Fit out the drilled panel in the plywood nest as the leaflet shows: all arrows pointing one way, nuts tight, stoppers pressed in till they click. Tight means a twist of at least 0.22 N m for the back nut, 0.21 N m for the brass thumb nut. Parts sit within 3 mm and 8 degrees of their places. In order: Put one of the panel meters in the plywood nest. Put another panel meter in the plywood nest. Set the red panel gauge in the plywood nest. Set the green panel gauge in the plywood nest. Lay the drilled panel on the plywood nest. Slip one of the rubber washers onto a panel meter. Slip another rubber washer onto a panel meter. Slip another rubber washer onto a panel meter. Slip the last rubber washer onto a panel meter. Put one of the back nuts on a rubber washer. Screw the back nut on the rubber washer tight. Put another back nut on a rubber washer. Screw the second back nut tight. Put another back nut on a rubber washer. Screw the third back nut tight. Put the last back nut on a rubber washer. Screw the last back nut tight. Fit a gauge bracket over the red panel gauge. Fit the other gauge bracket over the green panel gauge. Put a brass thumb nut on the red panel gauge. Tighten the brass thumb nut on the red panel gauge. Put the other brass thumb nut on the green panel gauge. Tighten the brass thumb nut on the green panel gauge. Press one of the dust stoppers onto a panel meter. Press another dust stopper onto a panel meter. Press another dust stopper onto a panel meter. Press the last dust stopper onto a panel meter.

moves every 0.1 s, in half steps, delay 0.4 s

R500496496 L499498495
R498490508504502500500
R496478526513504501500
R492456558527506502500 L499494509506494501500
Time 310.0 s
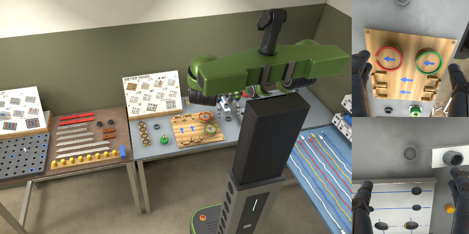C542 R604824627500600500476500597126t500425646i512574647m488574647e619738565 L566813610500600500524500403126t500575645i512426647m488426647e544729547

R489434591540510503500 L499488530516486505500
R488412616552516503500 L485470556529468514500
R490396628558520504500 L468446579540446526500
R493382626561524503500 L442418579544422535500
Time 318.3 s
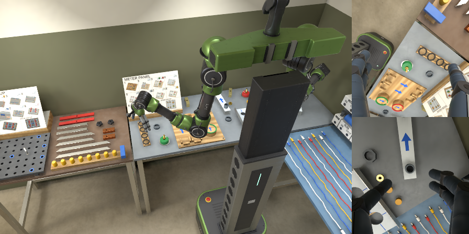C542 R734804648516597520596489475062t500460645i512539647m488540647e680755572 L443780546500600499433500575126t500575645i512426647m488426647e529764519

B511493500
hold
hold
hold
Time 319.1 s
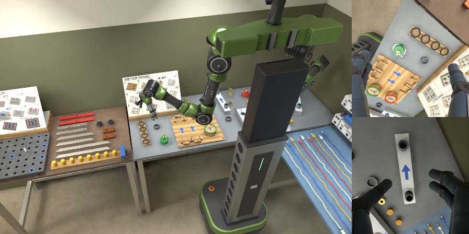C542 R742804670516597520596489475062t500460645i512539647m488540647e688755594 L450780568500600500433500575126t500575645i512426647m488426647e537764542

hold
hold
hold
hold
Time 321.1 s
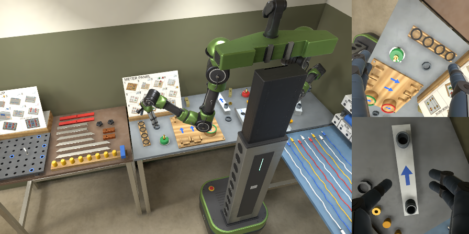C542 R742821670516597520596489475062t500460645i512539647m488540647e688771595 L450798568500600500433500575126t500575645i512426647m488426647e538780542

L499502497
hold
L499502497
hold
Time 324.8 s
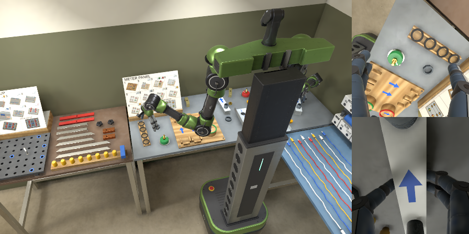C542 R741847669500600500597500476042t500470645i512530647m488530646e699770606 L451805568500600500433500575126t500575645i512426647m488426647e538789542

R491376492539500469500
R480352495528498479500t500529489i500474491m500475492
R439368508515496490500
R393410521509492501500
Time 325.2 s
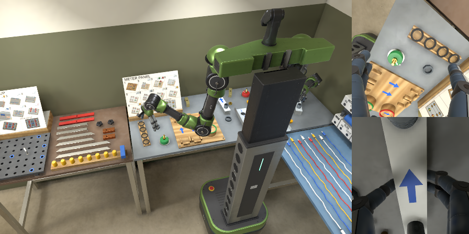C542 R741845669505600506597496476041t500471644i512530647m488530646e693775600 L451805569500600499433500575126t500575645i512426647m488426647e538789542

R354452528506490506500
R332476526504488509500
R323488521498488511500
R320494518495488513500
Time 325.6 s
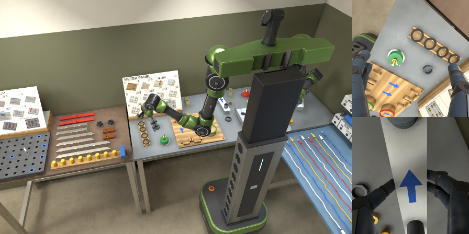C542 R739825669520594527596486475041t500471644i512530647m488530646e684782590 L451805568500600500433500575126t500575645i512426647m488426647e538788542

R321496513491488516500
R321496509488490516500
R320496503485490514500
R318496498483490513500
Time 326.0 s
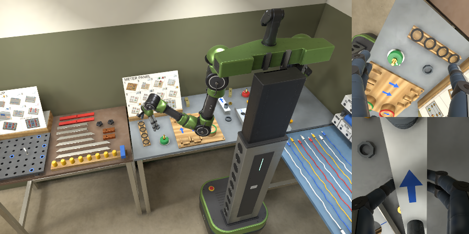C542 R714819674516594529598490480041t500471644i512530647m488530646e674786587 L451805569500600499433500575126t500575645i512426647m488426647e538789542

R319496492481490512500
R320496487481490509500
R321496481480490507500
R320496475480490507500
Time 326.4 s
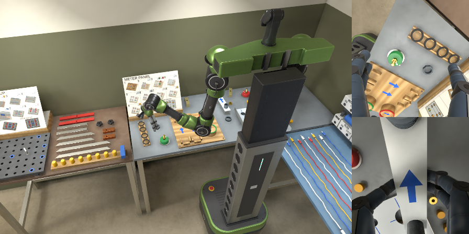C542 R686819676507597524599496486041t500471644i512530647m488530646e666787584 L451805568500600500433500575126t500575645i512426647m488426647e538789542

R321496469481490505500
R321496465482492503500
R323498459486492501500
R323498454488492500500
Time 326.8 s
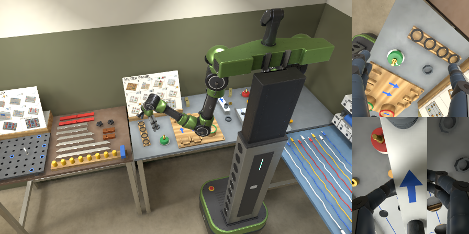C542 R657819675501599514600500492041t500471644i512530647m488530646e661788584 L450805568500600499433500575126t500575645i512426647m488426647e538789542

R326496449493490500500
R326496444496490500500
R329496439497492501500
R331496433499492502500
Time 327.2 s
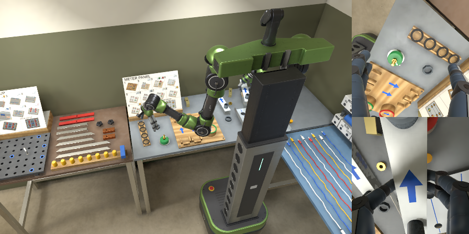C542 R628820670500600503600500497041t500471644i512530647m488530646e656787585 L450805568500600499433500575126t500575645i512426647m488426647e538789542

R334496428499492502500t500528490
R335496422501492503500
R338496417501492503500
R341496411501492503500
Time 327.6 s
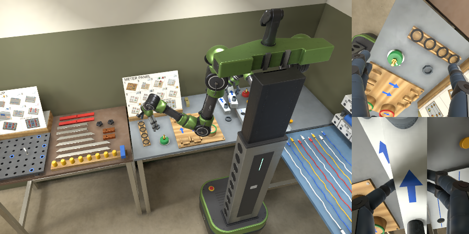C542 R600820661501600500600499502041t500471644i512530647m488530646e650787585 L450805568500600499433500575126t500575645i512426647m488426647e538789542

R343496408499490502500
R345494404499490502500
R351496399502490501500
R354494393502492501500
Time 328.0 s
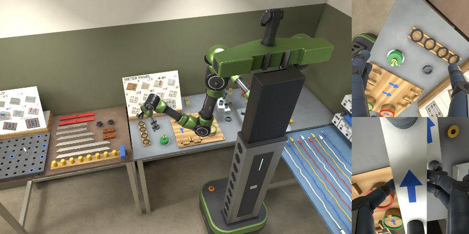C542 R574820650501600500600499506041t500471644i512530647m488530646e643786585 L450805568500600500433500575126t500575645i512426647m488426647e538789542

R357494388501492503500
R359494385501492503500
R363496378499490502500
R368498376499490502500
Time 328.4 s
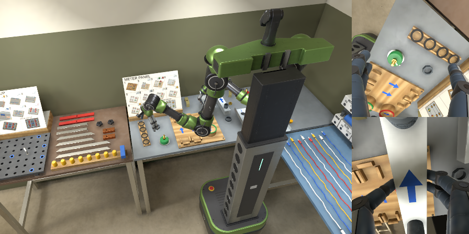C542 R549820635501600499599499511041t500471644i512530647m488530646e633784585 L450805568500600500433500575126t500575645i512426647m488426647e538789542

R375506373499490502500
R389522381501492503500
R423554413
R458580450
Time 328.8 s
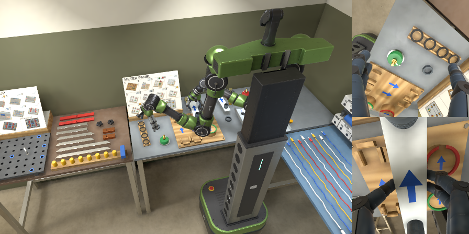C542 R526820617501600500599499516041t500471644i512530647m488530646e620780583 L450805568500600500433500575126t500575645i512426647m488426647e538789542

R487584483
R498566496
R503538502
hold
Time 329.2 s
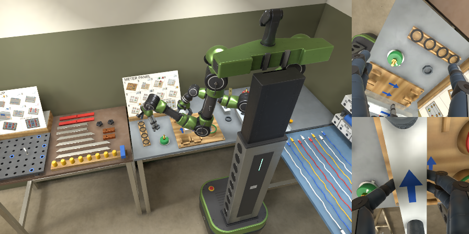C542 R508824599501600500598499521041t500471644i512530647m488530646e608774579 L450805568500600500433500575126t500575645i512426647m488426647e538789542

hold
R503496499500500500500
hold
hold
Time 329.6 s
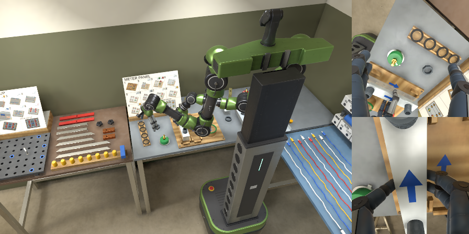C542 R506836596500600500598500521041t500471644i512530647m488530646e607773579 L450805568500600500433500575126t500575645i512426647m488426647e538789542

R503496499
R501500498
R501504498
R501506498
R503508499
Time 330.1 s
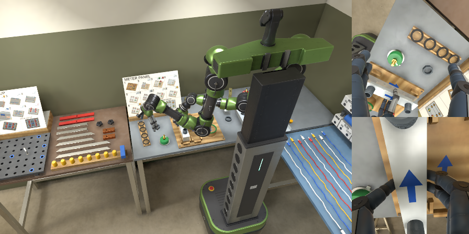C542 R506837597500600500598500521041t500471644i512530647m488530646e607773579 L450805568500600500433500575126t500575645i512426647m488426647e538789542

R503508499
R503510499
R503510499
R503510499
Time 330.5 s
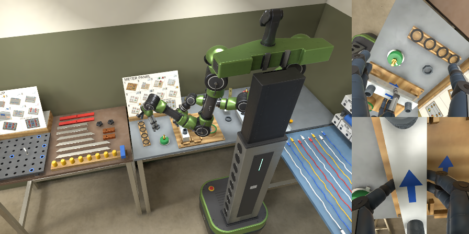C542 R506838597500600500598500521041t500471644i512530647m488530646e606773579 L450805568500600500433500575126t500575645i512426647m488426647e538789542

R502508497
R504508498
R501508498
R503508499
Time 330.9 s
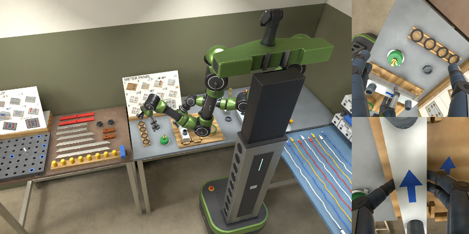C542 R506841597500600500598500521041t500471644i512530647m488530646e606773579 L450805568500600500433500575126t500575645i512426647m488426647e538789542

R501508498
R503508499
hold
R503494499
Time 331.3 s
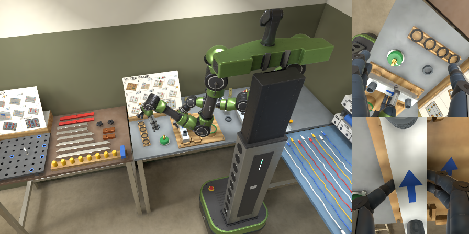C542 R506843597500600500598500521041t500471644i512530647m488530646e606772579 L450805568500600500433500575126t500575645i512426647m488426647e538789542

hold
hold
hold
hold
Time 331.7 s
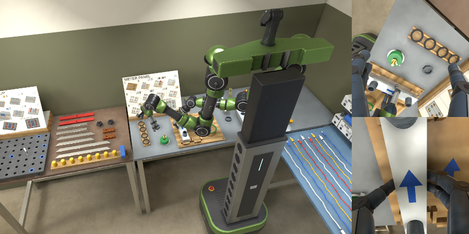C542 R506844597500600500598500521041t500471644i512530646m488530646e605772579 L450805568500600500433500575126t500575645i512426647m488426647e538788542

hold
R502498497t500525491i500477492m500477493
Rt500512498i500489498m500490498
Rt500499500i500501500m500501500
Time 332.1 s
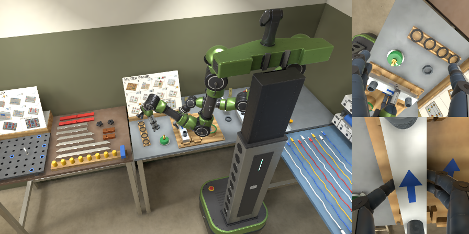C542 R506844597501600500598500521041t500471644i512530646m488530646e605772579 L450805568500600500433500575126t500575645i512426647m488426647e538789542

R503498499t500498500i500502500m500502500
Rt500498500i500503500m500503500
Rt500497500i500503500m500503500
Rt500492500i500507500m500507500
hold
Rt500494501
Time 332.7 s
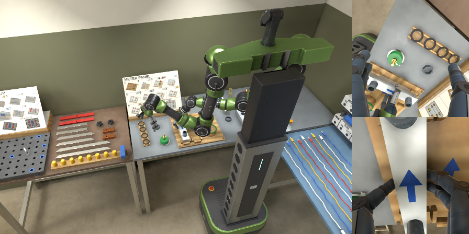C542 R506844597500600500598500521046t500468645i512532647m488532647e605772579 L450805568500600500433500575126t500575645i512426647m488426647e538789542

hold
hold
R502490497
R504478498
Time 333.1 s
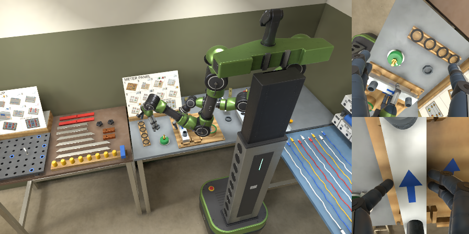C542 R506844597500600500598500521059t500461645i512538647m488538647e605772579 L450805568500600500433500575126t500575645i512426647m488426647e538789542

R512460507
R527446521
R554444546
R581450571500498500500
R606464592
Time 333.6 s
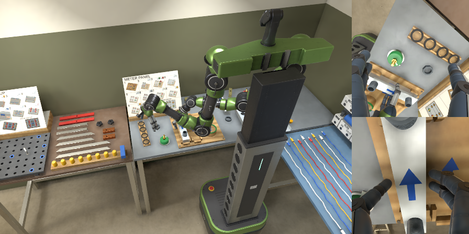C542 R506842597500600500598500521062t500459646i512539647m488539646e606772579 L450805568500600500433500575126t500575645i512426647m488426647e538789542

R618474607
R627486612500498500500
R628492614
R628496614500496500500
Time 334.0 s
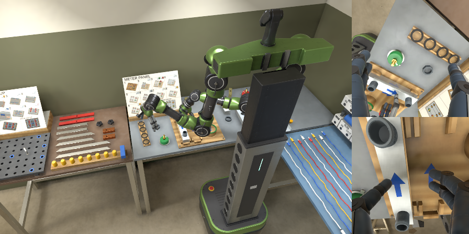C542 R514834604500600500598500521062t500459646i512539647m488539646e612776580 L450805568500600500433500575126t500575645i512426647m488426647e538789542

R628498614
R629498615
R630498614501498498500
R629494615501498498500
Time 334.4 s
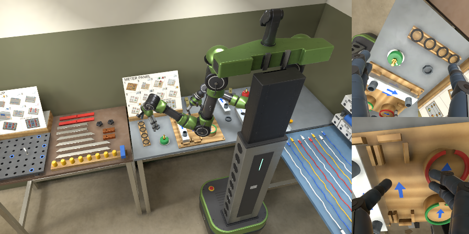C542 R533832622499600500597501522062t500459646i512539647m488539646e625782583 L450805568500600500433500575126t500575645i512426647m488426647e538789542

R630492614
R628488614501498498500
R628486614501498498500
R620486608
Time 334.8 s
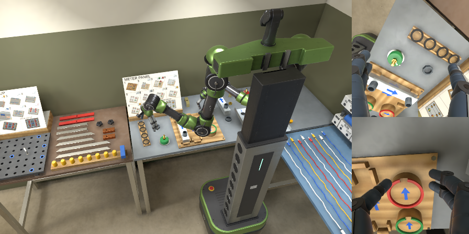C542 R554831641499600500597501524062t500459646i512539647m488539646e634784586 L450805568500600500433500575126t500575645i512426647m488426647e538789542

R610488597500498500500
R587490577500498500500
R565492555
R541496533
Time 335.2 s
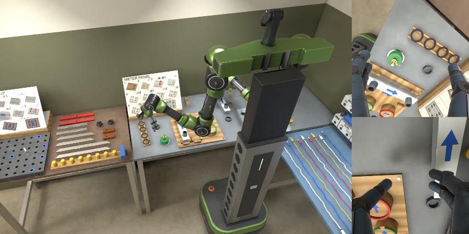C542 R574830659499600500597501525062t500459646i512539647m488539646e639784592 L450805568500600500433500575126t500575645i512426647m488426647e538789542

hold
hold
R504498500
hold
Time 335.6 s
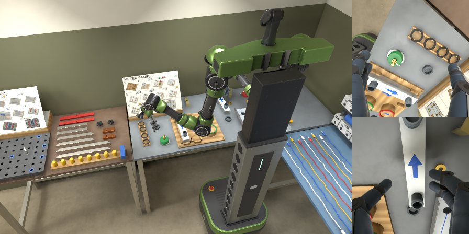C542 R587829671499600499597501526062t500459646i512539647m488539646e642782598 L450805568500600500433500575126t500575645i512426647m488426647e538789542

hold
hold
hold
R504498498
R505500499
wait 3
R501512498
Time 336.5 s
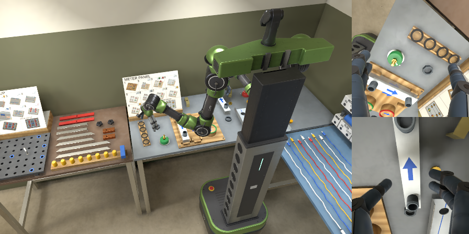C542 R589829673499600500597501526062t500459646i512539647m488539646e642782599 L450805568500600500433500575126t500575645i512426647m488426647e538789542

R499526497
R499550497501502498500
R497566498
R498574499
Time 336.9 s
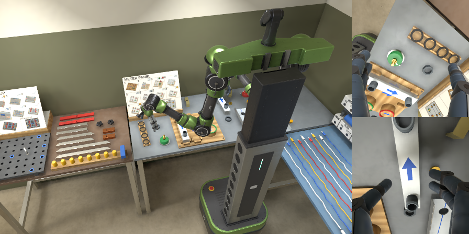C542 R589829673499600500597501526062t500459646i512539647m488539646e643782599 L450805568500600500433500575126t500575645i512426647m488426647e538789542

R501572498
R503558499
R503542499
hold
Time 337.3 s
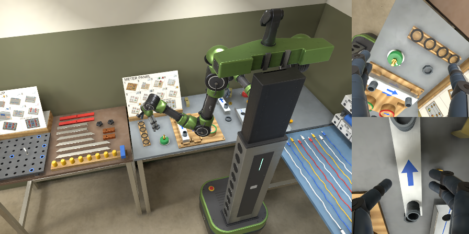C542 R589837673500600500597500525062t500459646i512539647m488539646e642782599 L450805568500600500433500575126t500575645i512426647m488426647e538789542

R501510498
hold
hold
hold
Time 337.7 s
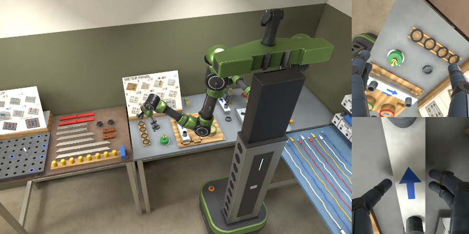C542 R588845673500600500597500525062t500459646i512539647m488539646e642782599 L450805568500600500433500575126t500575645i512426647m488426647e538789542

Rt500504500i500496500m500496500
Rt500512500i500488500m500488500
Rt500512500i500488500m500488500
Rt500504499i500496499m500497499
Rt500514495i500489497m500489497
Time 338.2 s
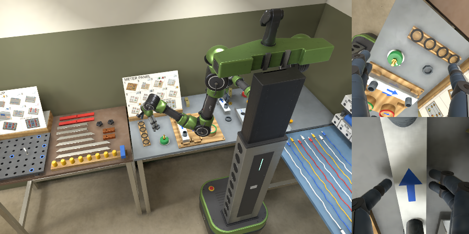C542 R588847673500600500597500525062t500459646i512539647m488539646e642782599 L450805568500600500433500575126t500575645i512426647m488426647e538789542

Rt500527490i500479494m500479494
R503494499t500533486i500473492m500473492
R503480499
R499460497t500532486i500472491m500473491
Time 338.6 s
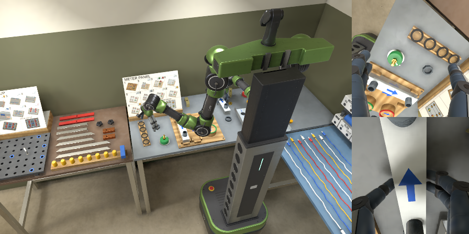C542 R588847673500600500597500525045t500468645i512531647m488531646e642782599 L450805568500600500433500575126t500575645i512426647m488426647e538789542

R484430488t500531487
R463406476t500531488
R430404454
R398420433500502500500
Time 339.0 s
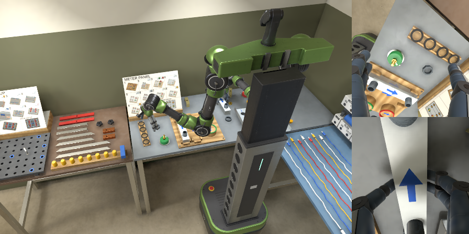C542 R588846673500600500597500525041t500471644i512530646m488530646e642782599 L450805568500600500433501575126t500575645i512426647m488426647e538789542

R378450412
R367472399
R371488387t500530489i500473492m500474492
R375494381499502502500
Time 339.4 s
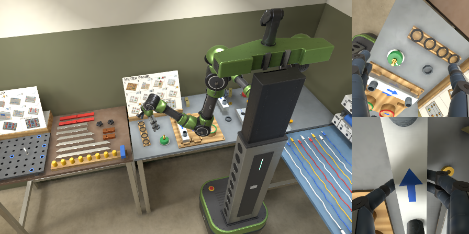C542 R582833669500600500597500525041t500471644i512530646m488530646e641782598 L450805568500600500433500575126t500575645i512426647m488426647e538789542

R382496373
R388496367501502503500
R395496359
R402496355501502503500
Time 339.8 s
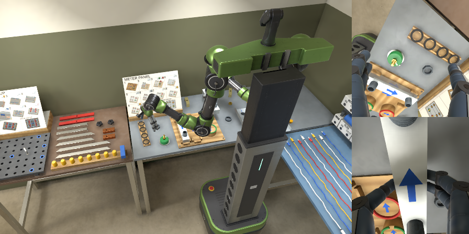C542 R561829653501600500597499524041t500471644i512530646m488530646e635782593 L450805568500600500433501575126t500575645i512426647m488426647e538789542

R410496350499502502500t500529489i500474491m500475492
R419498350
R431510360
R446522378
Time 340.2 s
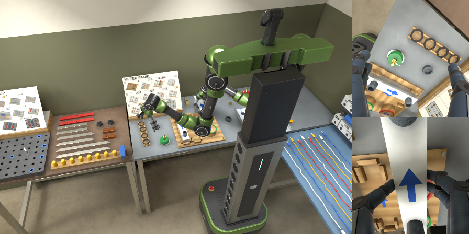C542 R542829632501600500597499523041t500471644i512530647m488530646e630783587 L450805568500600500433500575126t500575645i512426647m488426647e538789542

R466530413500502500500
R481532445
hold
R500510488
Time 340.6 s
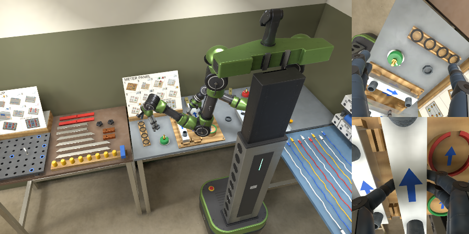C542 R529831609501600500598499522041t500471644i512530647m488530646e626783580 L450805568500600500433500575126t500575645i512426647m488426647e538789542

hold
hold
hold
hold
